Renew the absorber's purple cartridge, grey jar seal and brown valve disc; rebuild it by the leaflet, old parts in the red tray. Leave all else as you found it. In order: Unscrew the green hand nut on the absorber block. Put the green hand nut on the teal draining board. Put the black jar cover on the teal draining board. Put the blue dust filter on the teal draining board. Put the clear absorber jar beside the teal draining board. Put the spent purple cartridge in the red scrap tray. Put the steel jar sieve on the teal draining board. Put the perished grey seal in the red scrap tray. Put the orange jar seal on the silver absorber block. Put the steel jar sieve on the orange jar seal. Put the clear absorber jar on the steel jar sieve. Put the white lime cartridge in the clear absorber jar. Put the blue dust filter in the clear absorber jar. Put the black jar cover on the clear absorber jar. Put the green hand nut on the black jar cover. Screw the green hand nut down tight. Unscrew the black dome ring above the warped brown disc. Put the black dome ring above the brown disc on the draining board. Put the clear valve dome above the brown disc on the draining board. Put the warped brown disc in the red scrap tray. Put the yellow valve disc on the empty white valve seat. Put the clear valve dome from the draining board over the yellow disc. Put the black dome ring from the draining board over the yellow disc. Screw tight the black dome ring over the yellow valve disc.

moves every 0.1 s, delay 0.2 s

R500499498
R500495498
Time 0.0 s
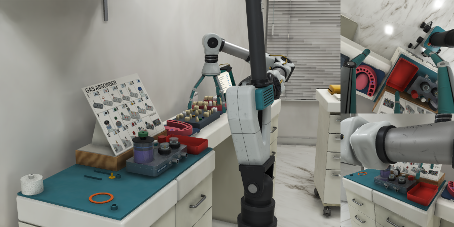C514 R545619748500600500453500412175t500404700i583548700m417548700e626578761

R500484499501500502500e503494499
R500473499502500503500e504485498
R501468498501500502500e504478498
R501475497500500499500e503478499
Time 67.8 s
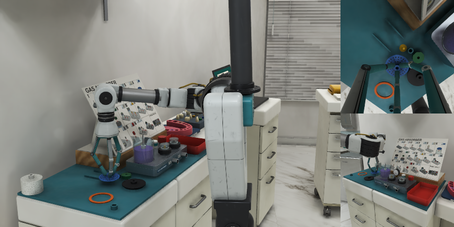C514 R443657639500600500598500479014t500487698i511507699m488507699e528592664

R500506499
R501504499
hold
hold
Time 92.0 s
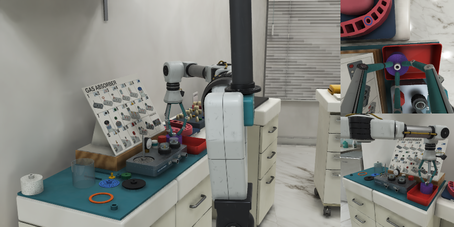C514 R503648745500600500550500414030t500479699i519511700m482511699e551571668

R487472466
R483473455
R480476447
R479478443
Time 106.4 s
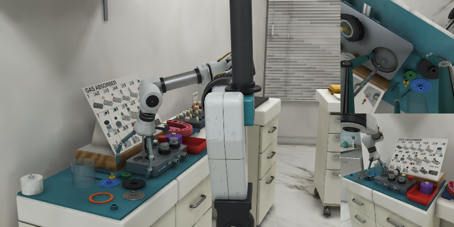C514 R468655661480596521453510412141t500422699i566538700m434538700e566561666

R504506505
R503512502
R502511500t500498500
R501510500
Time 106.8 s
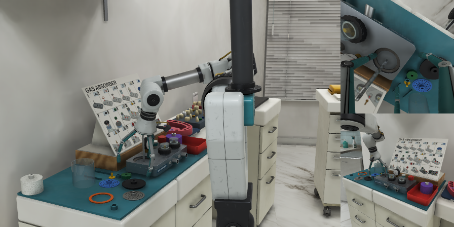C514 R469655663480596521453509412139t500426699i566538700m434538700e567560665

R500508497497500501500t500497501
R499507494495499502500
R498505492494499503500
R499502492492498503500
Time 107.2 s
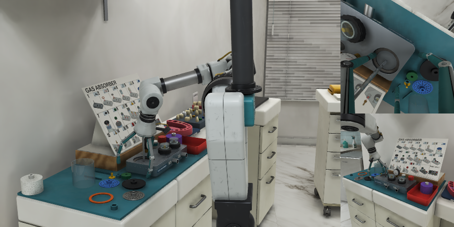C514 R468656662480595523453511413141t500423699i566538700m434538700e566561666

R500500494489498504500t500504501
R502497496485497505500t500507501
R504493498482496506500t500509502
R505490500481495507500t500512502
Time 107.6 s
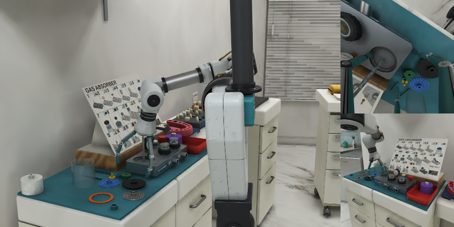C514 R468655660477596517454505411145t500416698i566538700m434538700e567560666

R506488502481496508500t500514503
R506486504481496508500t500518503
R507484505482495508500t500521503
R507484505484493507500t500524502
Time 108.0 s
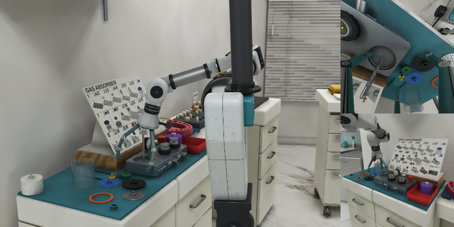C514 R468651659472596501457488411148t500412698i566538700m434538700e573555663

R504487503488493506500t500525502
Rt500520502
hold
Rt500517502
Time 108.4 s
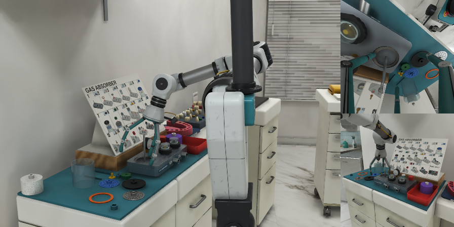C514 R471646662467593487461474412141t500422699i566538700m434538700e579552661

Rt500518502
R497497492
R498493493496498502500t500520502
R499488495495498503500
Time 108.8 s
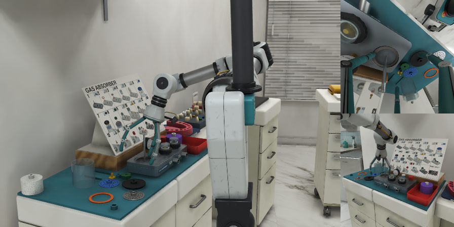C514 R471646662466593485462473412142t500421699i566538700m434538700e580552660

R498487494t500521503e504506499
R497490493
R496492492497502501500
R495494491497504501500
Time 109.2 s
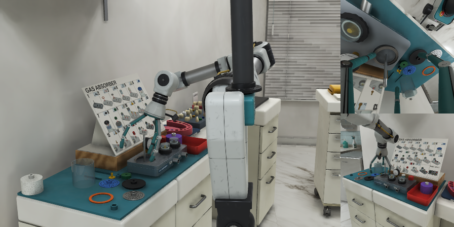C514 R471643662465592483464470412141t500423699i566538700m434538700e581551660

R494495491498507501500
R494496491498508501500t500520503
R494497492498508501500
R495498492497507501500
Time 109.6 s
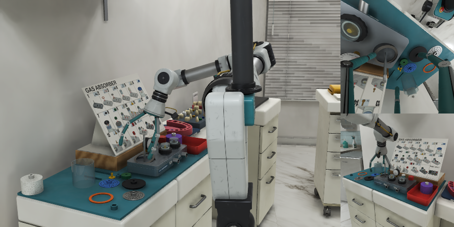C514 R470641662464592485458470415140t500423699i566538700m434538700e582551659

R496499492497505501500
R497499492497502501500t500519502
R498499491497497501500
R499499491497493501500
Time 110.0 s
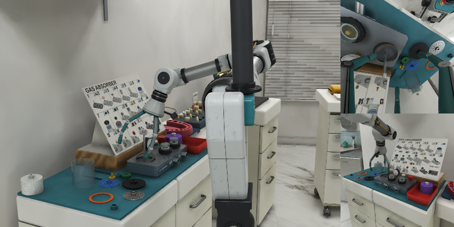C514 R469640663462592489451470418140t500424700i566538700m434538700e582550659

R500500491497490501500
R500499491497489501500
R500499491497489501500
R500499491497488501500
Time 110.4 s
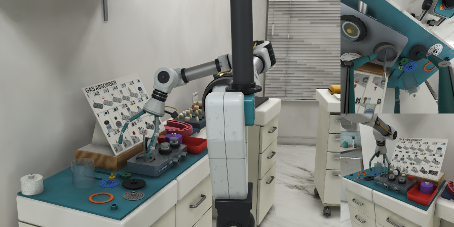C514 R470640662464592486457470415140t500424700i566538700m434538700e582551659

R500499492497488501500t500518502
R499499492497489501500
R498500492497492501500
Rt500517502
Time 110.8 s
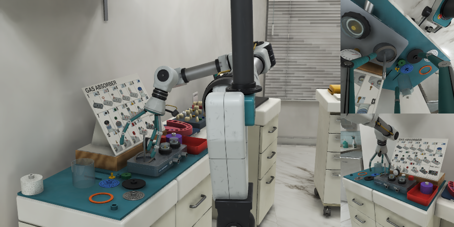C514 R472639661466592481468470410139t500425700i566538700m434538700e582551659

R494500493497500502500
R493499493497504502500
R492499492498507502500t500517502
R492499492498508501500t500516502
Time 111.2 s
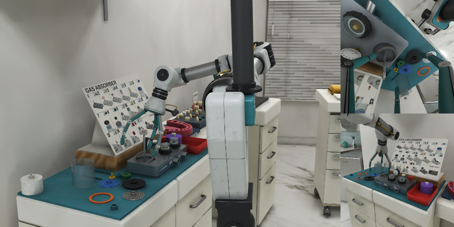C514 R472639661467592480469470410139t500425700i566538700m434538700e582552659

R492500492497509501500
R493500493497508501500
R494499492497506502500t500516502
R496499492497504501500
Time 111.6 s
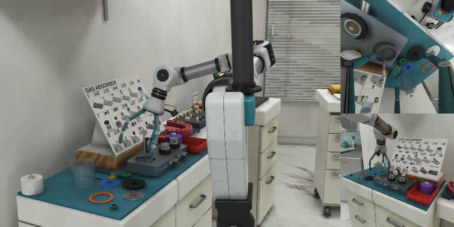C514 R470638662464592485459470414140t500424700i566538700m434538700e582550659

R497498491497500501500
R498498491497497501500
R498497490497495501500t500515502
R499497490497494501500
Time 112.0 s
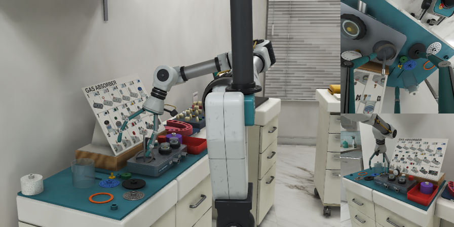C514 R469637661463592486456470415140t500424700i566538700m434538700e582550659

R499497490497493501500
R498497491497493501500
R498497491
hold
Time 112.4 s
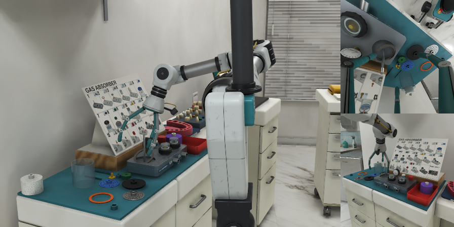C514 R470636660465592484462470413140t500424700i566538700m434538700e582550659

Rt500514502
hold
hold
R499496504496499494500e487513508
R500492513494499488500t500514502
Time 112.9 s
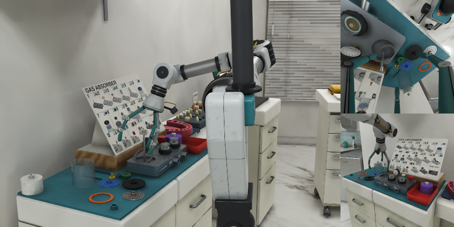C514 R470635660465592483463470412140t500424700i566538700m434538700e582550659

R499493513495500489500t500510501
R500496508498500493500t500499499i499500500m502499500
R503497504504500494500t500492499i497498500m504498500
R504497504509501491500t500491499i495497500m506497500
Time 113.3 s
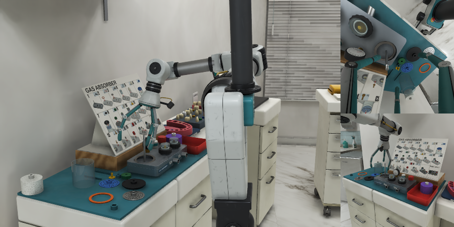C514 R470634664475595479460470413131t500438701i566538700m434538700e576554662

R503499507513501488500t500494499i491495500m509495500
R502502508515501487500t500497499i491495500m510494500
R503505509516501487500i491495500m510494500
R503508508516501487500t500499500i491495500m510494500
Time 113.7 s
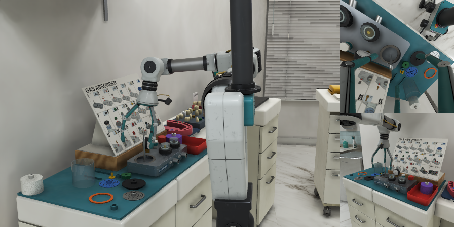C514 R472634667486598490457485411125t500428700i559534700m442534700e572556664

R503511508515501486500i490495500m510494500
R503513509514501487500i490494500m510494500
R504514510510501491500i490494500m510494500
R506514510i490494500m510494500
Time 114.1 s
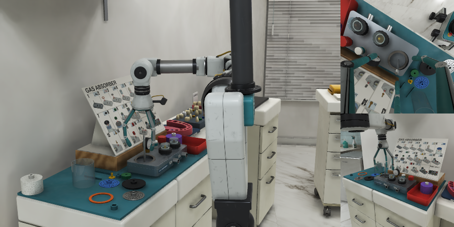C514 R474638671502600509456509411107t500427700i547528700m455526700e563562667

R507513510i490494500m510494500
R506511509i489494500m510494500
R503508505i489494500m511494500
R501505501i489494500m511494500
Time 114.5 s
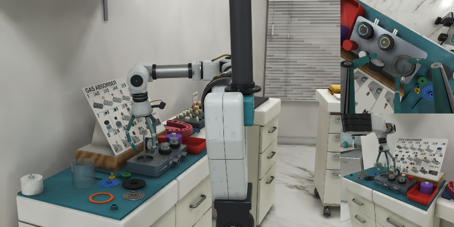C514 R476643676508599515456517412088t500427700i534520700m468519700e559565667

Rt500502500i498499499m501499499
Rt500508500i494496498m505497498
Rt500501500i497498500m502499500
Rt500504500
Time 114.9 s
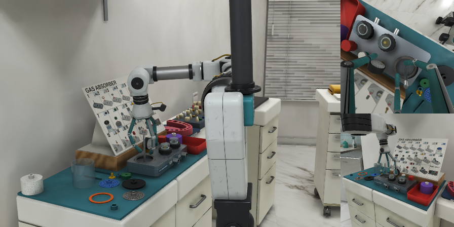C514 R476645677508599515456517412072t500428700i525515699m477513699e559565667

Rt500508500i498499501m501499501
Rt500511500i498499500
Rt500511500
Rt500512500
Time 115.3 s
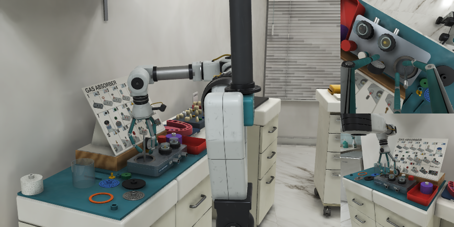C514 R476645677508599515456517412061t500437700i520512700m480512699e559565667

Rt500512500
Rt500512500
Rt500512500
Rt500512500
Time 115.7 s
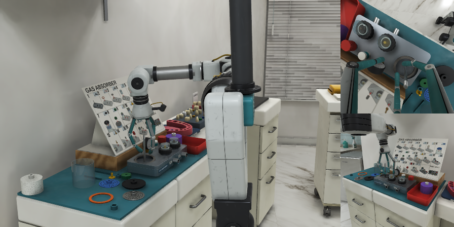C514 R476645677508599515456517412049t500452700i520511700m480511699e559565667

Rt500512500
Rt500512500
Rt500507500i499499500m501500500
Rt500504499i492496498m508496498
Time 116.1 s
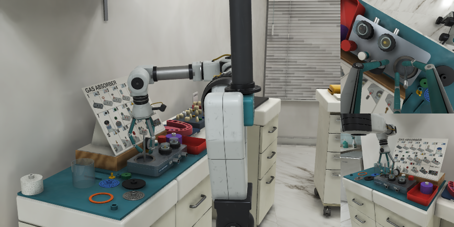C514 R476645677508599515456517412039t500468700i520511700m480511699e559565667

Rt500503500i500499500m501500500
Rt500504499i498499499m502499499
Rt500509498i494496498m506496498
Rt500502500i502502501m497501501
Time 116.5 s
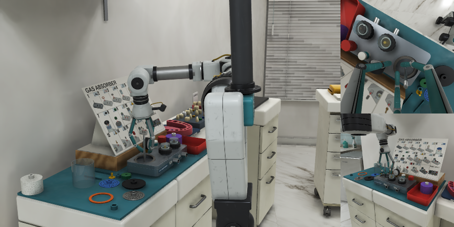C514 R476645677508599515456517412029t500475699i516509699m484509699e559565667

hold
Rm494504502
hold
Ri501500500
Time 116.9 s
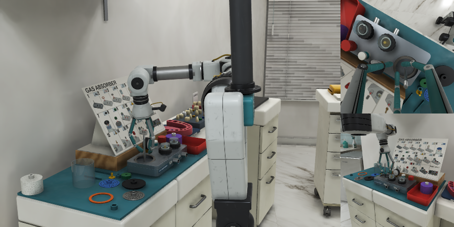C514 R476645677508599515456517412030t500478699i518511700m482510699e559565667

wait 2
R503505499501499500500
R504511499501498500500
R504515499
R503513499
R502509499
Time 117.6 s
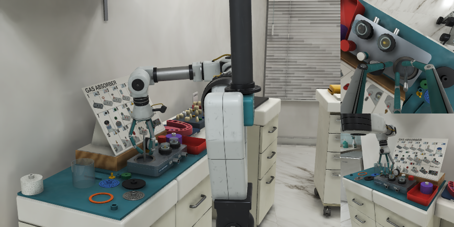C514 R477647677508598516457518412031t500478699i519511700m481511700e560565667

R501505500
R501501501498500501500
R502499502497500502500t500502500i497498500m502498500
R503498503497500502500t500504500i495497500m504497500
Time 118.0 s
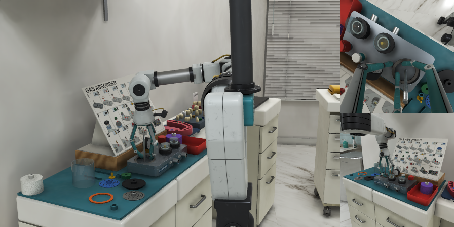C514 R477652677508598516457518411031t500478699i519511700m481511700e560565667

R503498503t500504500m504497500
Rt500504500i495497500m504497500
R501499500t500504500i495497500m504498500
Rt500504500i495497500m504498500
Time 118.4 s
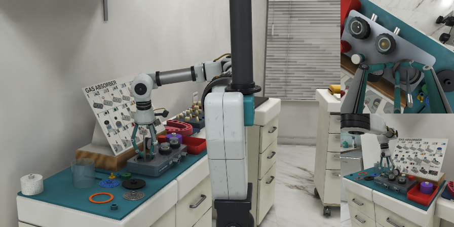C514 R478652679506599513457514411023t500482699i515509700m485509700e561563667

Rt500501500i495497500m505498500
Rt500499500i495497500m505497500
Ri495497500m505497500
Ri495496499m505497500
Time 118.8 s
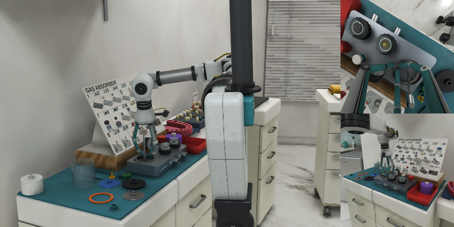C514 R478652679506599513457514411014t500484699i510506700m489507700e561563667

R501499499i495497499m505497500
Rt500501500i497498499m502498499
Rt500507498i491494496m508495496
Rt500512496i484490492m514492492
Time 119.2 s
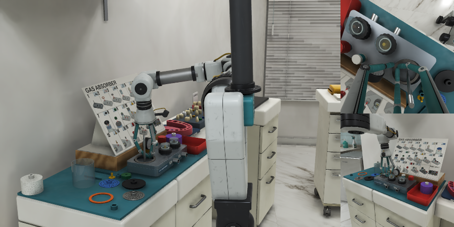C514 R478652679506599513457514411007t500483699i506504700m494504700e561563667

Rt500513496i482489491m517490492
Rt500512496
Rt500512496
Rt500510497i485491493m514492494
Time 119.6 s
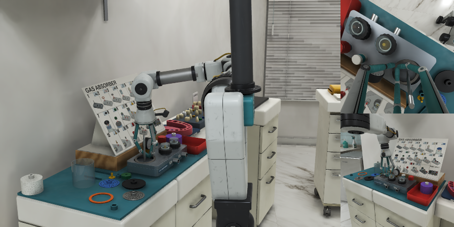C514 R478652679506599513457514411003t500486698i504503699m496502699e562563667

Rt500508498i488492495m511494496
hold
Rm511494495
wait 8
R500497498
R500495497
R499492497
R500490497
R500487497
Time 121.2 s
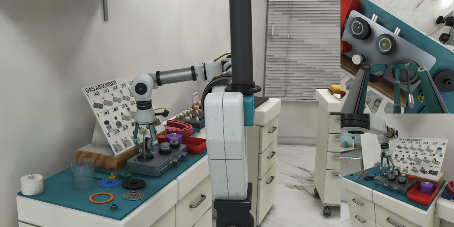C514 R478651679506599513457514411003t500486699i504503700m496502699e562563667

R500484497
R500477498
R501469499
R501459499
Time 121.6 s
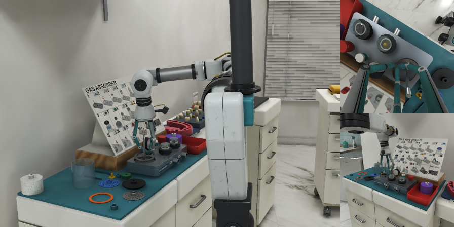C514 R477647678506599513457514411003t500486699i504503700m496502699e562563667

R501453499
R500453498
R501457500500499499500
R507463508499495499500
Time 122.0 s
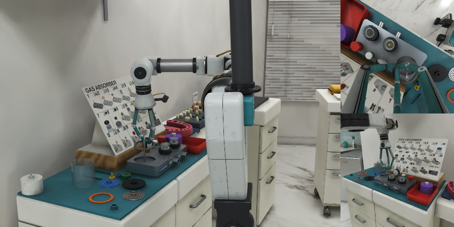C514 R478635678506599513457514411003t500486699i504503700m496502699e563561667

R514469518499491499500
R524478531499487500500e522485493
R531488541498486500500e526483491
R536499548498486500500e527483490
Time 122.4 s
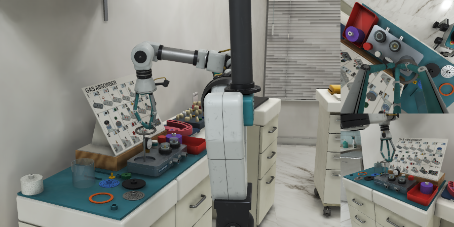C514 R479621681506599512462513408003t500486699i504503700m496502699e564560666

R537507551499486500500e524484490
R537514551499486500500e519490492
R537518550499486500500
R536522549499486500500
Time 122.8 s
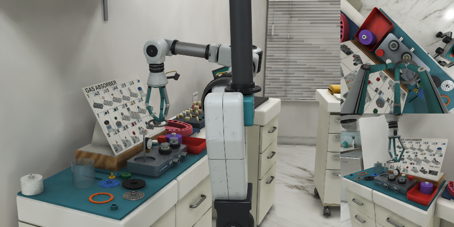C514 R490620698504599510479511403003t500486699i504503700m496502699e573554663

R535524547500486501500
R534527546500486501500
R533530545500486501500
R532532542500486500500
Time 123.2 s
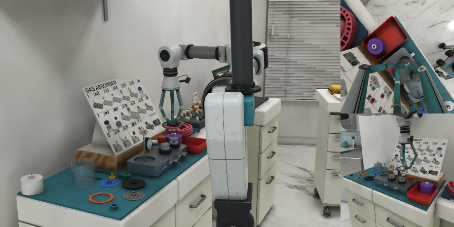C514 R503628716502600509496509400003t500486699i504503700m496502699e577552661

R529533539500486500500
R526531533500486500500t500509497i487492494m512493495
R521528527500486501500t500508497i488493494m511494495
R515523519500486501500
